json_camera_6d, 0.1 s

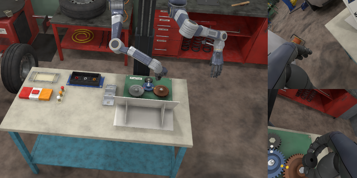R 185 -86 1802, -3 69 72, 59 -57 57, 27, tips 15 25 124, 24 68 125, 6 67 125, -10 43 56, -22 41 51. L 544 -133 1697, -4 68 73, 11 -72 68, 96, tips 15 12 123, 21 -106 124, 4 -106 125, -13 -107 122, -28 -104 102. Base. Camera 1416, 4 -68 -73
{"right": {"position": [0.185, -0.086, 1.802], "rotation": [-0.807, -0.444, 0.389, 0.590, -0.573, 0.568], "gripper": 0.027, "thumb": [0.015, 0.025, 0.124], "index": [0.024, 0.068, 0.125], "middle": [0.006, 0.067, 0.125], "ring": [-0.010, 0.043, 0.056], "little": [-0.022, 0.041, 0.051]}, "left": {"position": [0.544, -0.133, 1.697], "rotation": [-0.994, -0.103, 0.046, 0.107, -0.724, 0.681], "gripper": 0.096, "thumb": [0.015, 0.012, 0.123], "index": [0.021, -0.106, 0.124], "middle": [0.004, -0.106, 0.125], "ring": [-0.013, -0.107, 0.122], "little": [-0.028, -0.104, 0.102]}, "base": [0.000, 0.000, 0.000]}

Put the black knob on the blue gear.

{"right": {"position": [0.144, -0.079, 1.829], "rotation": [-0.935, -0.284, 0.214, 0.354, -0.675, 0.648], "gripper": 0.013, "thumb": [0.016, 0.050, 0.116], "index": [0.022, 0.056, 0.121], "middle": [0.006, 0.055, 0.121], "ring": [-0.010, 0.044, 0.056], "little": [-0.021, 0.041, 0.051]}, "left": {"position": [0.544, -0.133, 1.697], "rotation": [-0.994, -0.103, 0.046, 0.106, -0.724, 0.682], "gripper": 0.096, "thumb": [0.015, 0.012, 0.123], "index": [0.021, -0.106, 0.124], "middle": [0.004, -0.106, 0.125], "ring": [-0.013, -0.107, 0.122], "little": [-0.028, -0.104, 0.102]}, "base": [0.000, 0.000, 0.000]}
